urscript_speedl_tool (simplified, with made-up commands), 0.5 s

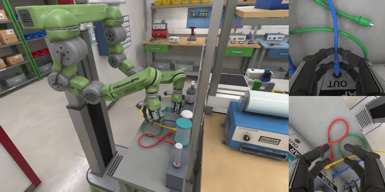R 18 530 622, 0 100 0, -58 0 82, 31, tips 19 -23 146, 18 24 146, -18 24 146, -18 -24 146. L 188 638 838, -1 100 0, 41 0 91, 3, tips 19 8 147, 18 -11 148, -18 -13 146, -18 13 146. Base. Camera 681, -2 52 85, 100 5 0

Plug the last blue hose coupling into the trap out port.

right: speedl(in_tool([0.000, 0.000, 0.000, 0.00, 0.00, 0.00]), a=5)
right: rq_move(192)
right: set_thumb([0.000, 0.000, 0.000])
right: set_index([0.000, 0.000, 0.000])
right: set_middle([0.000, 0.000, 0.000])
right: set_ring([0.000, 0.000, 0.000])
left: speedl(in_tool([-0.012, 0.000, -0.003, 0.00, 0.00, 0.00]), a=5)
left: rq_move(255)
left: set_thumb([0.000, 0.000, 0.000])
left: set_index([0.000, 0.000, 0.000])
left: set_middle([0.000, 0.000, 0.000])
left: set_ring([0.000, 0.000, 0.000])
set_base([0.000, 0.000, 0.000])
